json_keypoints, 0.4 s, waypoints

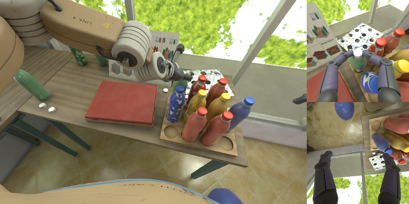R 332 -405 1127, 14 -5 -99, 29 96 0, 126, tips 0 -74 146, 0 74 147. L 514 -43 1044, 68 -44 -59, -54 -84 0, 19, tips 0 18 145, 0 -17 146. Base. Head 9 53. Camera 93 9 1389, 59 10 -80, 16 -99 0
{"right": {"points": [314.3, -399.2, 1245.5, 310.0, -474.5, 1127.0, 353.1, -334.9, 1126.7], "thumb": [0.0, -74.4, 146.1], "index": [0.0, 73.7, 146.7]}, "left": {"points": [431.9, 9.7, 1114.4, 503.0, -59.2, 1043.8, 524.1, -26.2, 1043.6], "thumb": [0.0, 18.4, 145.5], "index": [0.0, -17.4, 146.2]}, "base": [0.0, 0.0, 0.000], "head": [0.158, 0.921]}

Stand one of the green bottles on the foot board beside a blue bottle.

{"right": {"points": [314.1, -399.1, 1245.6, 309.9, -474.4, 1127.1, 353.0, -334.8, 1126.8], "index": [0.0, 73.6, 146.8]}, "left": {"points": [431.4, 10.0, 1102.5, 506.3, -52.8, 1031.8, 519.5, -32.1, 1031.7], "thumb": [0.0, 10.0, 142.5], "index": [0.0, -4.3, 141.1]}, "base": [-0.1, 0.0, 0.001]}
